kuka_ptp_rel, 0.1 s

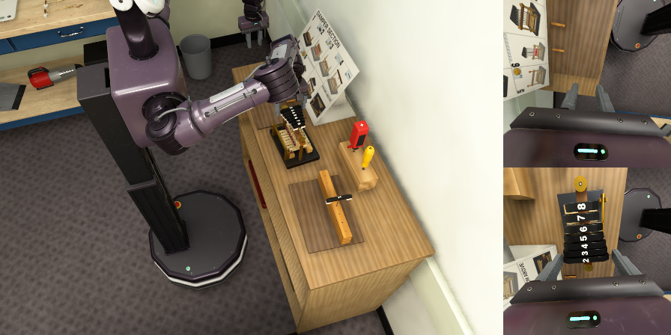R joints 110 3 -120 84 -63 22 78, 494 15 190, 0 -1 -100, -100 -6 0, 94. L joints 130 61 -130 109 -81 16 -134, 448 334 260, 0 0 -100, -100 -6 0, 33. Torso joints 841. Base. Camera 149 -869 1229, 11 54 -83, 96 -26 -4

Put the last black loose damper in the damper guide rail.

R: PTP_REL {A1 0.90, A2 2.14, A3 -0.03, A4 1.49, A5 -0.40, A6 0.14, A7 -0.93}
R: GRIP(103.6)
L: PTP_REL {A1 -0.01, A2 -0.06, A3 0.03, A4 0.02, A5 0.00, A6 0.01, A7 0.08}
